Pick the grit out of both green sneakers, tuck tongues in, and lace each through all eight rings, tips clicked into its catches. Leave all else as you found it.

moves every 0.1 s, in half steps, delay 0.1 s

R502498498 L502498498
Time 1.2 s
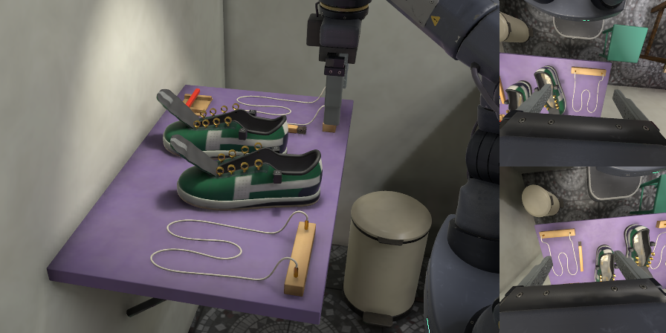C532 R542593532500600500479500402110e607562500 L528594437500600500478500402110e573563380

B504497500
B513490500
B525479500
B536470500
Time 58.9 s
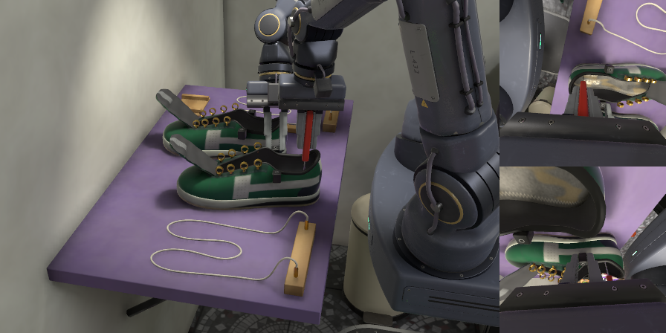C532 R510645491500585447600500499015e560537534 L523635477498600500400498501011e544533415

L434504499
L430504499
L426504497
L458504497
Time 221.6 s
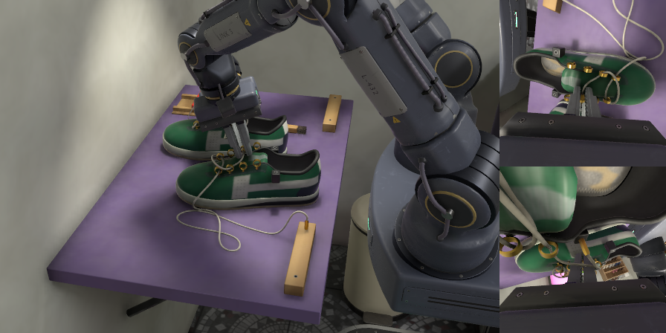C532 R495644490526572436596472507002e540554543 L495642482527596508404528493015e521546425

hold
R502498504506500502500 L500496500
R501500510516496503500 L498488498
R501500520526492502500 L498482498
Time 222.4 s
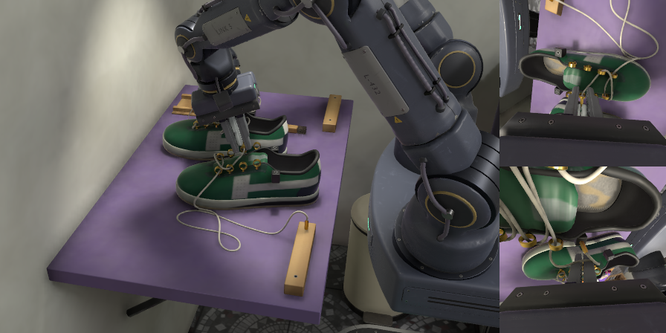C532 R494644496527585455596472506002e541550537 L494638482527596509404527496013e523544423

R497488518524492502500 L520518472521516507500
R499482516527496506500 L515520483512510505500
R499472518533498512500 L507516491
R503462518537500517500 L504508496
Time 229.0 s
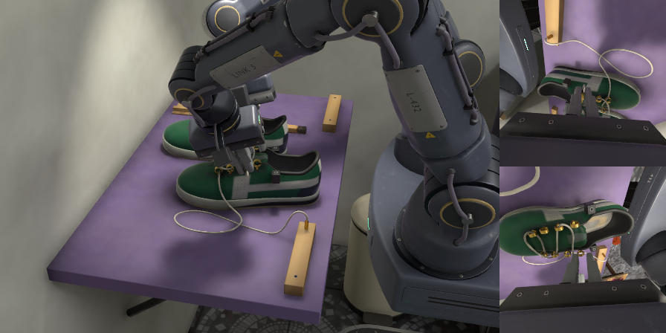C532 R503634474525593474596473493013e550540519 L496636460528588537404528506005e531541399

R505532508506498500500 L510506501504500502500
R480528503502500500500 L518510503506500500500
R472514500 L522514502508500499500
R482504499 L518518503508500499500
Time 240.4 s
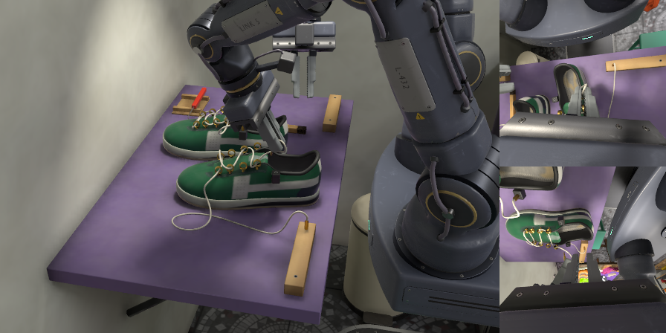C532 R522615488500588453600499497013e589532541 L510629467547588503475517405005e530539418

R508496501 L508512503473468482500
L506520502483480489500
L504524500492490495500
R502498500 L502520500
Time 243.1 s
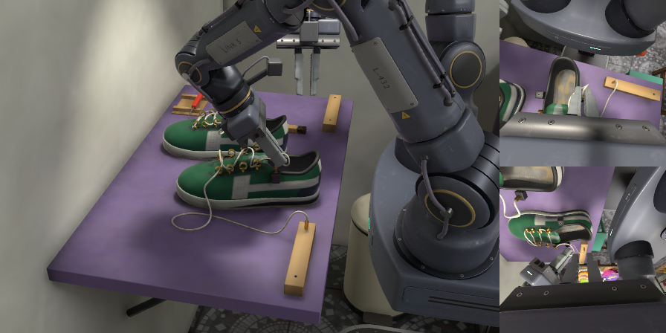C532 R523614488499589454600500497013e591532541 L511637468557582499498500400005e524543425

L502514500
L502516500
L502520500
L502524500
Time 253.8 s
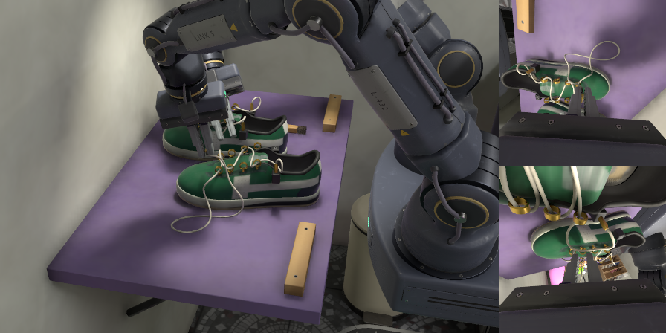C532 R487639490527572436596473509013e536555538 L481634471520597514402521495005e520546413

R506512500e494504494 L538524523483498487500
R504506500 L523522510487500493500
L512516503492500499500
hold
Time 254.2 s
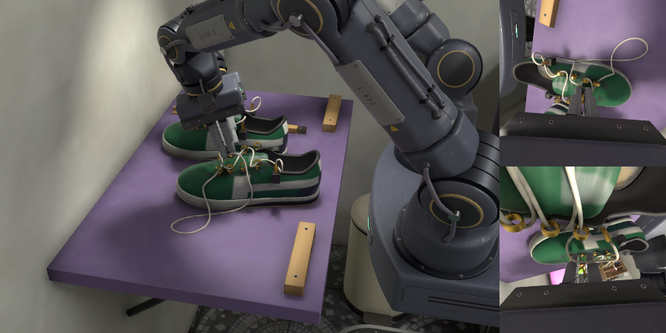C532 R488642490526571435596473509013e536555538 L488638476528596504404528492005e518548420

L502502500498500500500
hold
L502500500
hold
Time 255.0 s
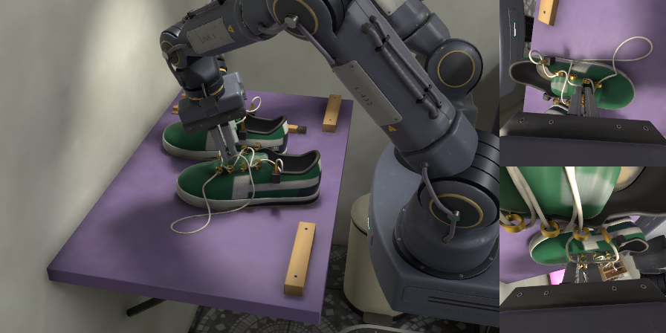C532 R488642490527572436596472509013e536555537 L488641477527596506404528491005e517549420

R506512498 L503508516510498501500
R508512497 L503506516508498501500
R506510498 L501504514500500500500
R504508498 L501502512494502500500
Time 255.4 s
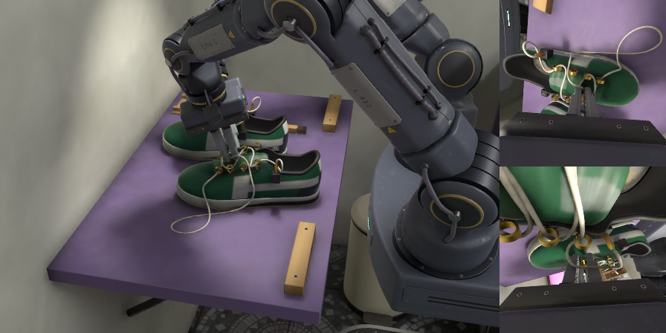C532 R488645489527572436596472509013e535556537 L489643480527596511404528491005e516549420

L501500510492502501500
R504502500 L502500504494502500500
hold
L502500500
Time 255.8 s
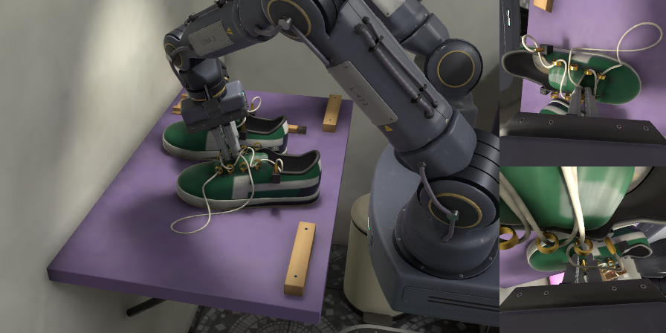C532 R489646489527572436596472509013e535556538 L489643482527596506404527491005e516550423

hold
hold
R502498500500500500487
hold
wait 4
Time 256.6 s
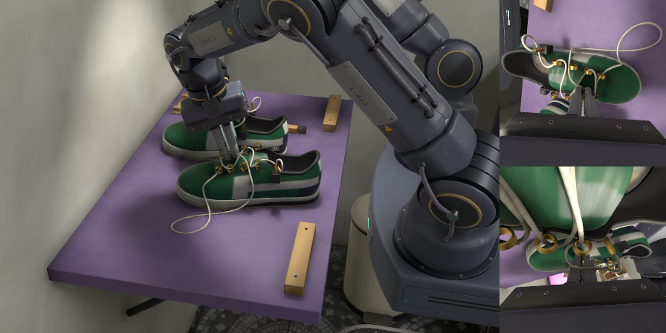C532 R489646489527572436596472509003e535556538 L489643482527596506404527491005e515550423

hold
hold
L502500498500500500510
L502500498500500500508
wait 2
L502498500
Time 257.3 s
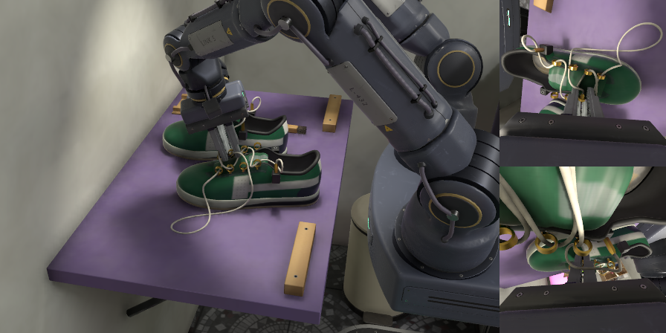C532 R489646489527572436596472509002e535556538 L489643482527596506404528491013e515550423

hold
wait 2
R500500502504498500500 L500496500
R501500510512496501500 L498488498
R500500522524494502500 L498482496
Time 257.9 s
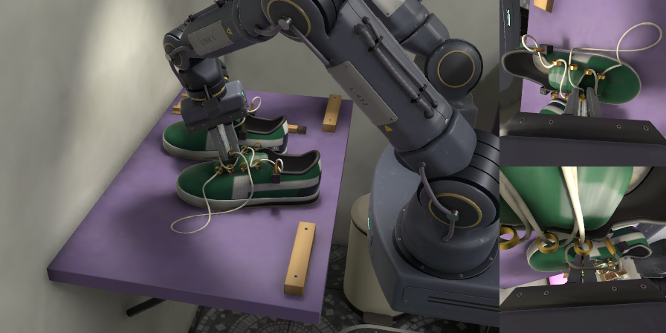C532 R489646490528573437595472510002e535556537 L488642482527596506404528491013e515550423

R498498530532492506500 L498478496
R499490538539494509500 L495476484506502500500
R501476540543500513500 L495474464516504499500
R501458538539504519500 L496476444524506500500
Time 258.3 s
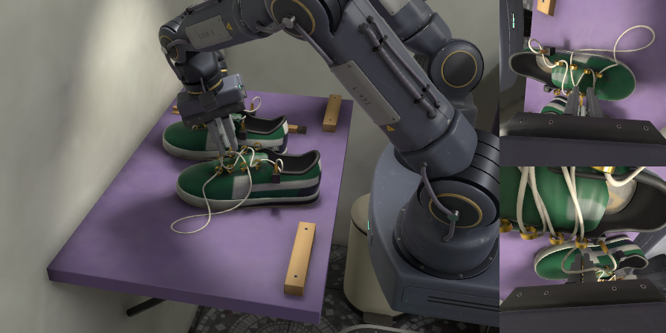C532 R488644498525589461597475505002e539549530 L487637478528596511404528493013e517548418

R497444536530506524500 L495478436526508500500
R489428539510506527500 L496480440526508500500
R479414540490506531500 L496482448524506500500
R471402540478504532500 L499484452522504500500
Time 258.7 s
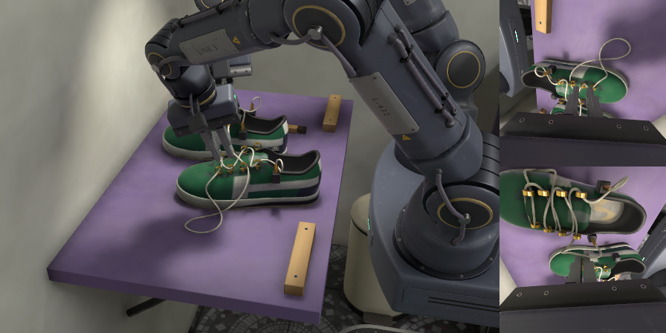C532 R486630506505595469600494499002e553540532 L486633466528592527404529504013e522546403

R469398538472500530500 L499484456518504501500
R474414530476500526500e538490531 L499486462516504499500
R483446517483500517500e523494514 L500490476510504499500
R497482490492504505500 L501496488
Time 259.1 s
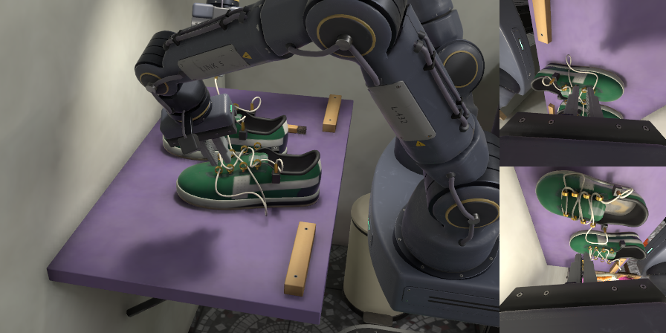C532 R480613512488588455599512498002e562537538 L485631458530588536404528510013e525545396

R511514457501508490500
R521536426506512477500
R526546410508514473500
R529550402508516471500
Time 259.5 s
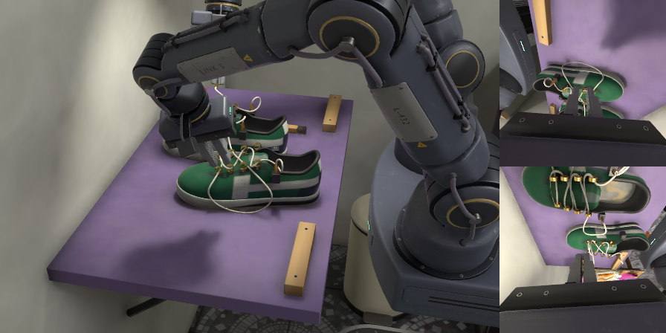C532 R482617502494590457600502492002e560537535 L485631458530588536405528510013e526545396

R529550402510516471500 L502500500
R525550406508512473500 L502502500
R520550414504506476500 L504506502
R515550427501496480500 L506512506
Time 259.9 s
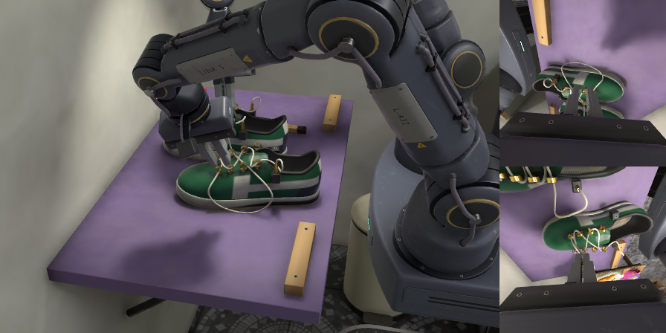C532 R488629480511592462596481481002e549541522 L485631458530588536405528510013e525545396

R507550435499488484500 L509516509
R503540454497488488500 L509520509
R502524474496492494500 L511524511
R501510490498496498500 L511522511
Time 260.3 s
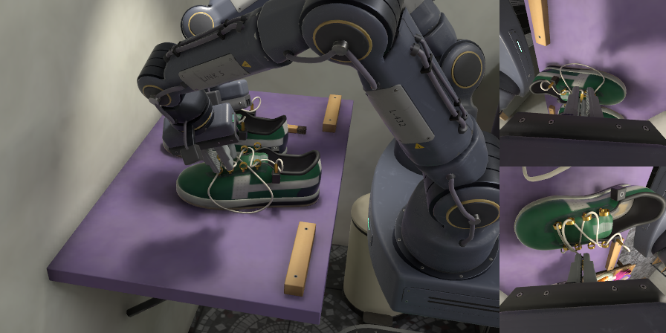C532 R488638469522590462595472489002e540547516 L486636460530588536405528510013e524546396

L509516509
R502500500500498500500 L504508506
hold
L502500502
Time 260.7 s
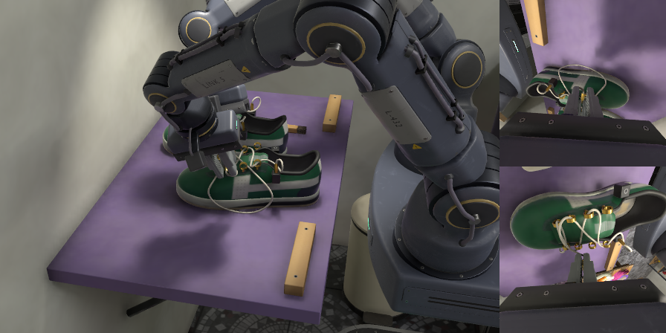C532 R488638469523590462595472490002e539548516 L487638461530588536405528510013e523547397

hold
hold
L502498500502500500487
hold
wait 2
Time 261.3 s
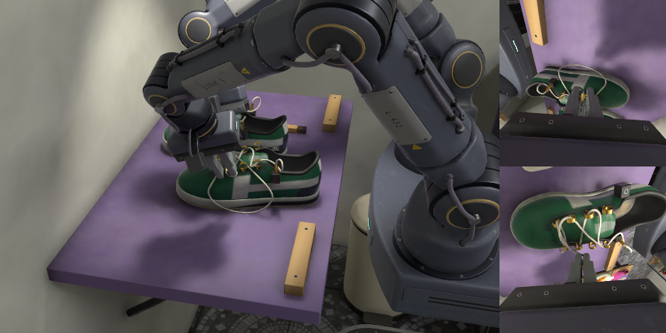C532 R488638469523590462595472490002e539548516 L487638461530588537405528510013e523547397

hold
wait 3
R502498500500500500510
R502498500500500500506e501500492
hold
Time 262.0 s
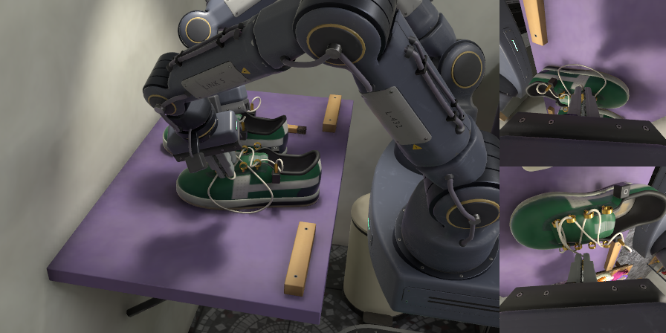C532 R488638469523590462595472491012e539548516 L487638461530588537405528510005e523547397

hold
hold
hold
R501496508
R502490522
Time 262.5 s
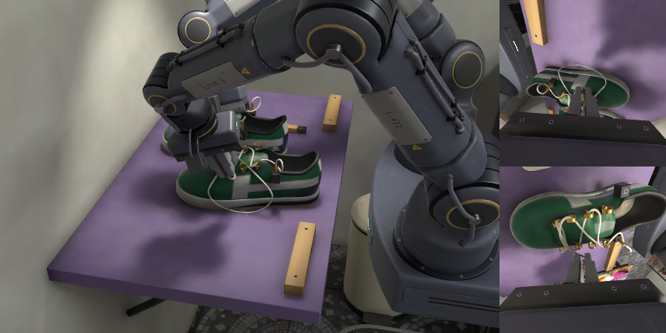C532 R488638469523590462595472491007e539548515 L487638461530588537405528510005e523547397

R512486531506500502500
R534488530518496499500
R546496521524492498500
R543506515522492498500
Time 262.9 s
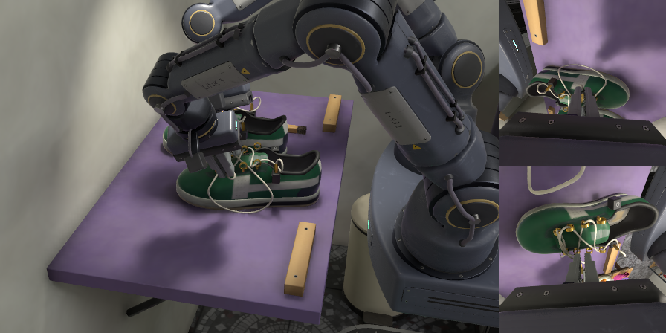C532 R492636474524592470595472490007e544544515 L487638461530588537405528510005e523547397

R529516510514496499500
R515524507 L502500502
R498524502
R488516501
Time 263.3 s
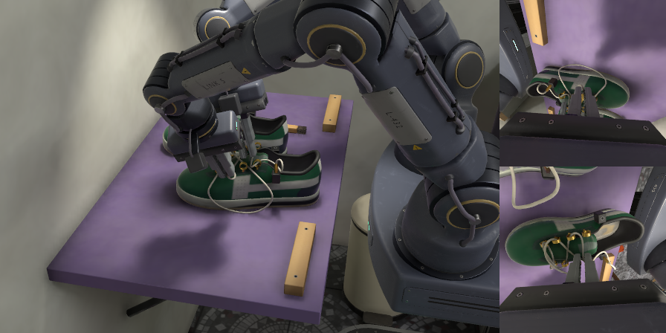C532 R497640476525594478596472490007e544544513 L487638461530588537405528510005e523547397

R488506501
R494500500
hold
hold
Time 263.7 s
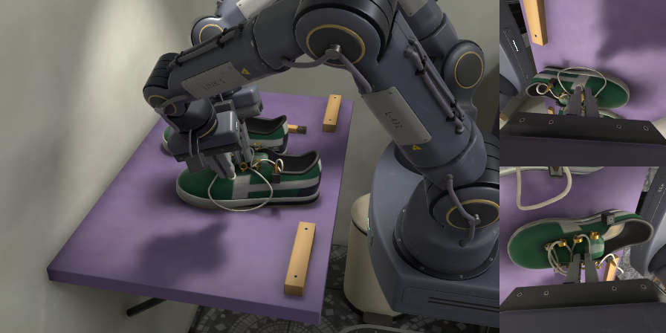C532 R495642476525594478595472490007e542545513 L487638461530588537405528510005e523547397

hold
hold
hold
R502498500500500500506 L510500499
L518502499504498500500
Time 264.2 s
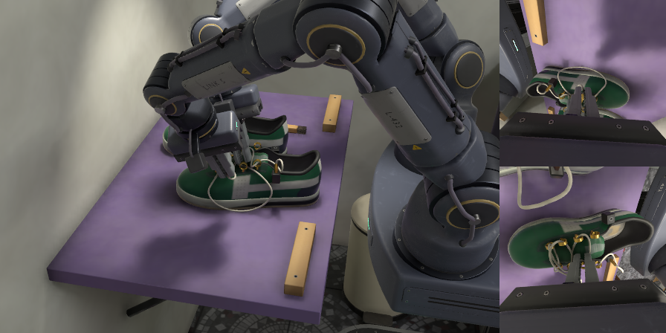C532 R495642476525594478596472490007e542545513 L487638461530588537405528510005e523547397

L528508500506498500500
R502498502 L530512500508498501500
L522514502506498502500
L512512505504498500500
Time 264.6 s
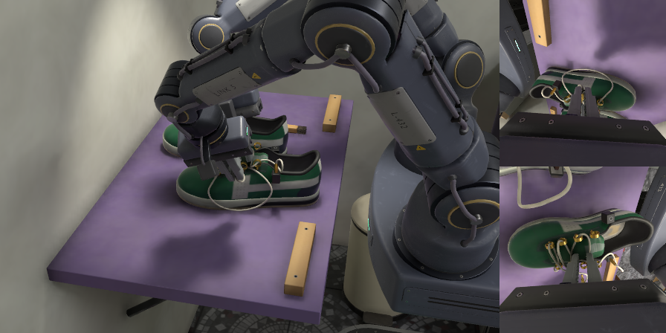C532 R495641476526594478595472490013e542546513 L492640461529587541404528510005e525546395

L506508506
hold
hold
hold
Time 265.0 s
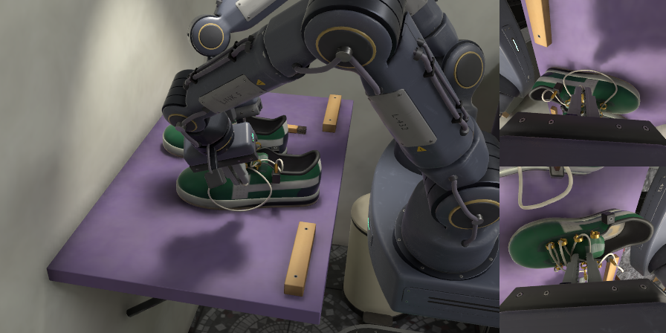C532 R495641476525594478595472490013e542545513 L493642461529586542404528510005e524547394

R502498500 L502502506
L505506510
R502498498 L505506516504500500500
R504498496502500500500 L505502520510498499500
R504498496506498500500 L503500520516496499500
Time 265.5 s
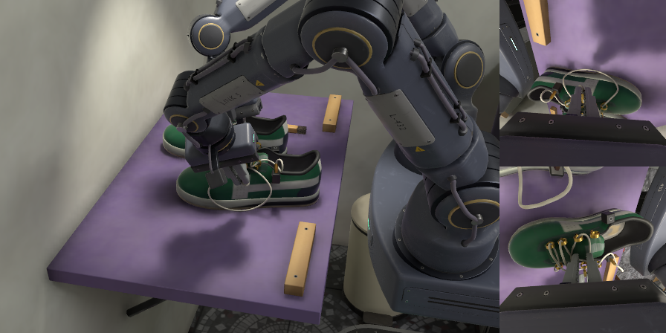C532 R494641476525594478595472490013e542546513 L494643463529585543404528510005e523547394

R502498500508498499500 L503500518520494499500
R500500502514496499500 L503500516522492498500
R502500504518494499500 L503500514524492498500
R504500502518494499500 L505500510520494499500
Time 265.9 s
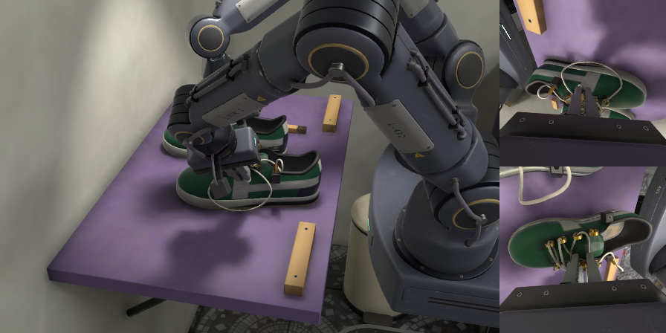C532 R494641475526595485595472490013e542546510 L494644467528579555404528510005e522550391

R502498504512496501500 L504500506514496499500
hold
R502500502502500500500 L502498504502500500500
hold
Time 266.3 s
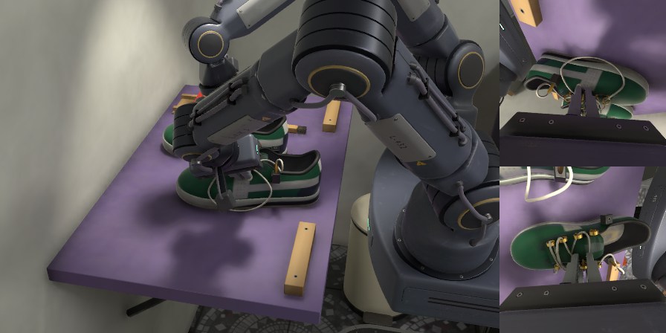C532 R495641476527596494596473490013e542546506 L494644468527572564404528510005e521552387

L502500502
R502498502
hold
R502498502500500500487
hold
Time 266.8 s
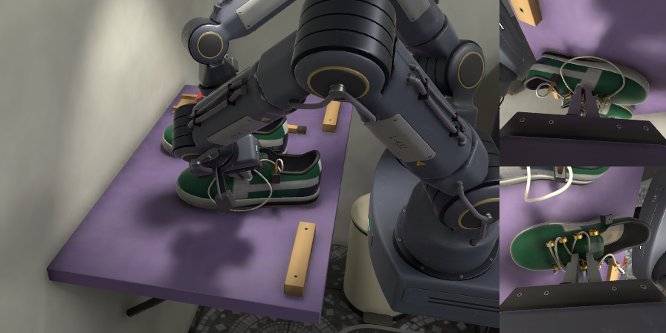C532 R495641476527596495596472490013e542547505 L494644468527572564404528510005e521552387

hold
hold
hold
hold
hold
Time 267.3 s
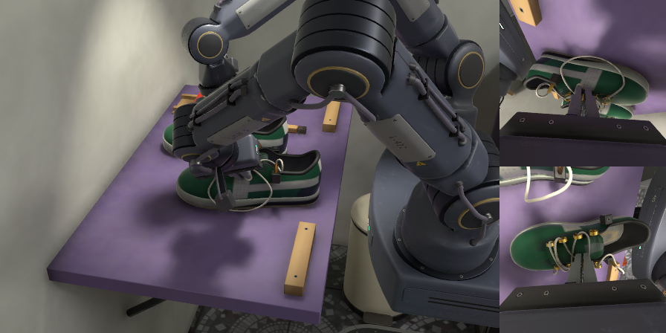C532 R495641476527596495596472490002e542547505 L494644468527571564404528510005e521552387

hold
L502500502500500500510
L502500502500500500508
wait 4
L502496500
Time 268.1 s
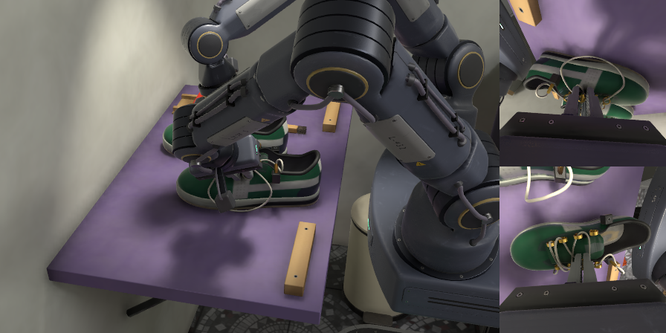C532 R495641476527596494596472490002e542547505 L494644468528572564404528510013e521552387

R502498506498500500500 L502492496
R503496512 L499488492
R504492522 L497486490
R502490528 L497484490498500500500
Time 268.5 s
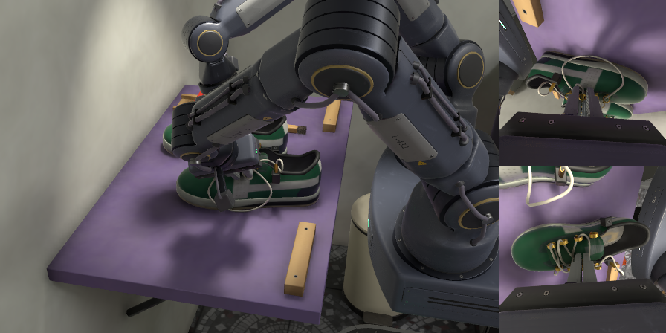C532 R495641477527596494596472490002e542546506 L494642467527572564404528510013e522552387

R500486528498502500500 L500480498494500500500
R500482522494502500500 L505476508490498501500
R499476518490500501500 L510472521484496501500
R501476514486500501500 L514470531480496501500
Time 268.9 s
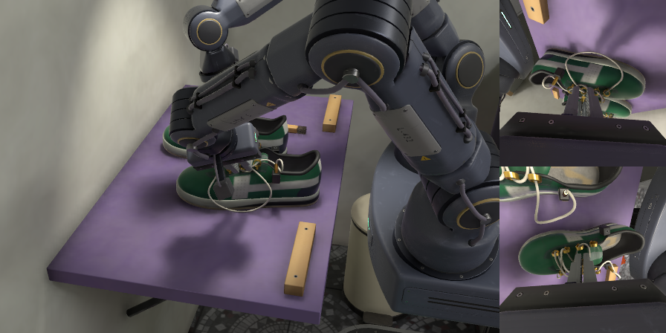C532 R494637482527596490596472491002e544544512 L494638468526576560404528507013e526548389

R511478515480496501500 L515468537476496502500
R519484517474494502500 L517470537476496500500
R523488516470492500500e517490545 L517474537478496500500
R521492515474494500500 L514482533480498501500
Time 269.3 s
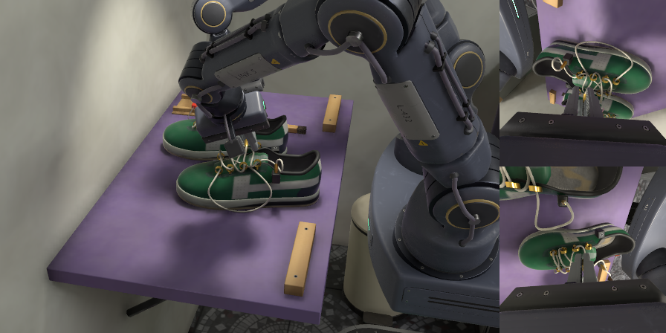C532 R497634485527593475596472499002e547542520 L497632475525585547404528499013e529543397

R515494511484496499500 L512498525488498501500
R508496505492498501500 L511512517494498500500
L509516509
L504510506
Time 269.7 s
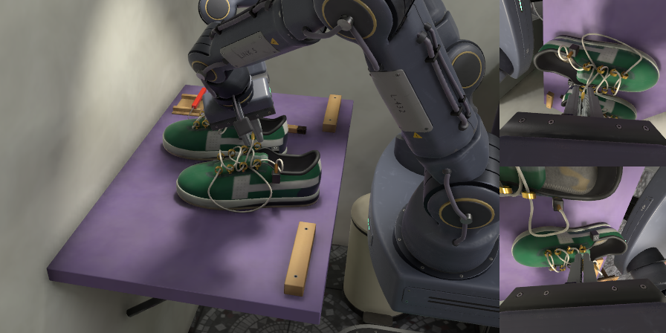C532 R499633487527591468596472503002e549541524 L499633479524588542404528496013e528542401

L502506502
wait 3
L502498500500500500487
hold
hold
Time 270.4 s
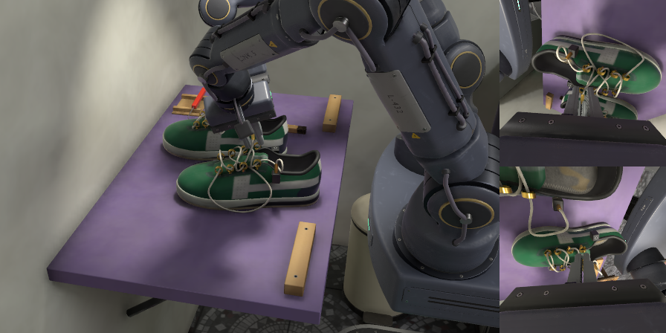C532 R499633487527591468596472503002e549541524 L499634479524588542404528496013e527543402

hold
hold
L504498502
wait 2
R502498500500500500511
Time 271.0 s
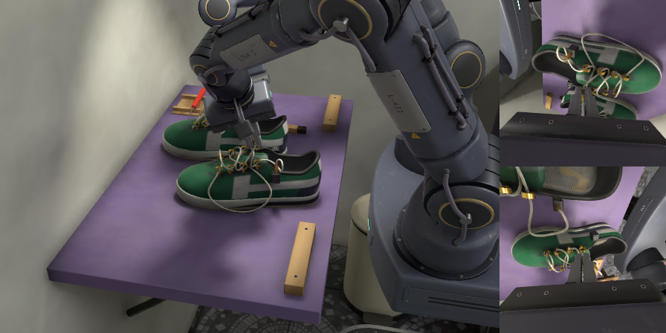C532 R499633487528591468596472503002e549541524 L499634480524588542404528496005e527542402

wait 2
R500500500
hold
R502500500
hold
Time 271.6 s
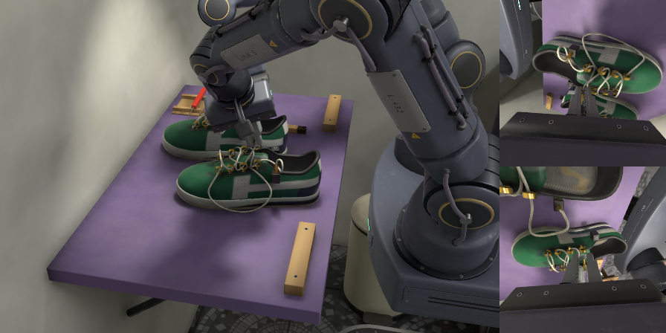C532 R499633487528591468596472503013e549542524 L499634480524588542404528496005e527542402

R504498506496502500500 L502500498496502500500
R503498516488504501500 L502504496490504499500
R505506520474508500500 L505508492476508498500
R507518516460512499500 L507514483458512497500
R507524510456512497500 L505510486452514500500
